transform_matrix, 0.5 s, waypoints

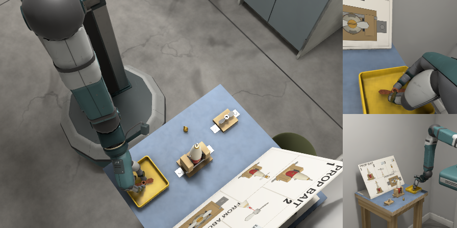R 588 -58 20, 24 31 -92, 80 -60 0, 1, tips 15 35 124, 16 58 125, 6 45 62. Camera 821 -71 1022, -35 18 -92, 50 87 -2
matrix: 0.555 0.797 0.240 0.588 0.733 -0.604 0.312 -0.058 0.393 0.003 -0.919 0.020; gripper: 0.001; thumb: 0.015 0.035 0.124; index: 0.016 0.058 0.125; middle: 0.006 0.045 0.062

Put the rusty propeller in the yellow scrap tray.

matrix: 0.554 0.798 0.239 0.588 0.733 -0.603 0.314 -0.058 0.394 0.002 -0.919 0.041; gripper: 0.018; thumb: 0.015 0.023 0.125; index: 0.015 0.070 0.125; middle: 0.006 0.042 0.066
